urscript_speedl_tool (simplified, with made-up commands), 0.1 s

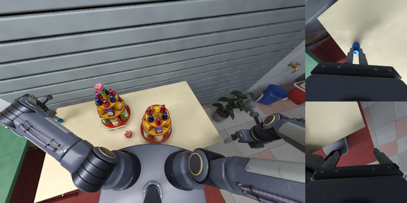R 439 573 134, 0 100 0, 100 0 -7, 110. L -710 730 340, 0 100 0, 95 0 -32, 15. Base. Head 0 56. Camera 795, 0 83 56, 100 0 0

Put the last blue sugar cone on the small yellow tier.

right: speedl(in_tool([0.000, 0.000, 0.000, 0.00, 0.00, 0.00]), a=5)
right: rq_move(0)
left: speedl(in_tool([-0.008, 0.003, -0.141, 0.00, 0.00, 0.00]), a=5)
left: rq_move(226)
set_base([0.000, 0.000, 0.00])
set_head([0.00, 0.00])
